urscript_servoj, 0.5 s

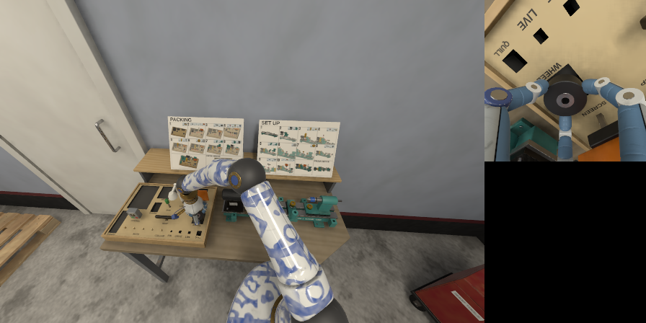R joints -30 55 28 83 -32 48 49, 425 409 68, 2 1 -100, 94 35 2, 50, tips 0 -32 146, 28 16 146, -30 18 146. Torso joints 580. Base. Head 4 42. Camera 24 157 812, 74 5 -67, 7 -100 0
servoj([-0.5293, 0.9658, 0.4965, 1.4494, -0.5586, 0.8462, 0.8532])
rq_move(166)
set_thumb([0.000, -0.032, 0.146])
set_index([0.028, 0.016, 0.146])
set_middle([-0.030, 0.018, 0.146])
set_torso([0.580])
set_base([0.000, 0.000, 0.0000])
set_head([0.0683, 0.7331])

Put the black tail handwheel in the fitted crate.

servoj([-0.5353, 0.9829, 0.4879, 1.4450, -0.5637, 0.8322, 0.8562])
rq_move(194)
set_thumb([-0.001, -0.015, 0.140])
set_index([0.010, 0.008, 0.139])
set_middle([-0.008, 0.003, 0.136])
